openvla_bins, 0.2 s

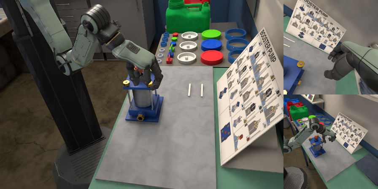R 11 -42 825, 13 78 61, 92 14 -37, 47, tips 19 23 149, 31 89 150, 8 89 150, -13 49 79. Base. Camera 1548, -13 -78 -61

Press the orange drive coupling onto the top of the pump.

done
